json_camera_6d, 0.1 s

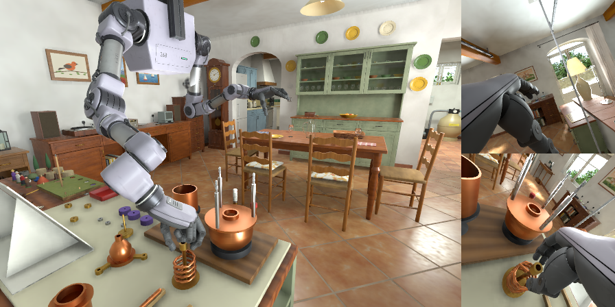R -118 223 554, 2 97 25, 97 -7 22, 33, tips 15 23 125, 23 71 125, 5 71 125, -11 40 66, -27 38 59. L 209 -225 1044, 43 82 -38, -70 57 43, 96, tips 15 12 123, 26 -105 124, 5 -106 125, -16 -106 122, -40 -102 103. Base. Camera 467, -1 -97 -25
{"right": {"position": [-0.118, 0.223, 0.554], "rotation": [-0.232, -0.236, 0.944, 0.972, -0.075, 0.221], "gripper": 0.033, "thumb": [0.015, 0.023, 0.125], "index": [0.023, 0.071, 0.125], "middle": [0.005, 0.071, 0.125], "ring": [-0.011, 0.040, 0.066], "little": [-0.027, 0.038, 0.059]}, "left": {"position": [0.209, -0.225, 1.044], "rotation": [-0.569, -0.075, -0.819, -0.698, 0.571, 0.433], "gripper": 0.096, "thumb": [0.015, 0.012, 0.123], "index": [0.026, -0.105, 0.124], "middle": [0.005, -0.106, 0.125], "ring": [-0.016, -0.106, 0.122], "little": [-0.040, -0.102, 0.103]}, "base": [0.000, 0.000, 0.000]}

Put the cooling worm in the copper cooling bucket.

{"right": {"position": [-0.118, 0.223, 0.554], "rotation": [-0.232, -0.236, 0.944, 0.972, -0.075, 0.221], "gripper": 0.023, "thumb": [0.015, 0.029, 0.125], "index": [0.023, 0.066, 0.125], "middle": [0.005, 0.066, 0.125], "ring": [-0.011, 0.040, 0.065], "little": [-0.027, 0.038, 0.059]}, "left": {"position": [0.209, -0.225, 1.044], "rotation": [-0.569, -0.075, -0.819, -0.698, 0.570, 0.433], "gripper": 0.096, "thumb": [0.015, 0.012, 0.123], "index": [0.026, -0.105, 0.124], "middle": [0.005, -0.106, 0.125], "ring": [-0.016, -0.106, 0.122], "little": [-0.040, -0.102, 0.103]}, "base": [0.000, 0.000, 0.000]}
